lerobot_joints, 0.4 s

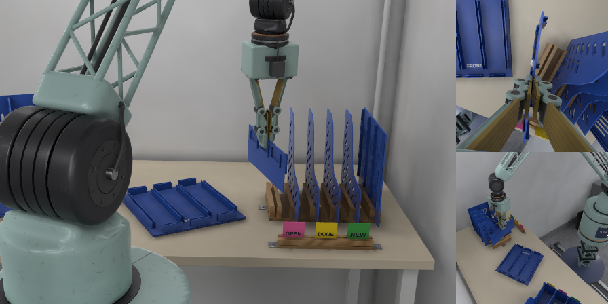R joints 79 41 97 0 41 -41, 186 -796 199, 0 -1 -100, -61 -79 1, 2. Torso joints 219. Base. Camera -585 537 693, 52 -79 -33, -83 -56 3
{"j1.pos": 78.8, "j2.pos": 41.0, "j3.pos": 97.2, "j4.pos": -0.3, "j5.pos": 41.0, "j6.pos": -41.1, "grip.pos": 1, "t1.pos": 218.9, "forward.pos": 0.0, "left.pos": 0.0, "turn_left.pos": 0.0}

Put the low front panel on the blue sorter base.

{"j1.pos": 76.7, "j2.pos": 38.8, "j3.pos": 103.6, "j4.pos": 0.1, "j5.pos": 37.4, "j6.pos": -67.8, "grip.pos": 0, "t1.pos": 218.8, "forward.pos": 0.1, "left.pos": 0.0, "turn_left.pos": 0.0}
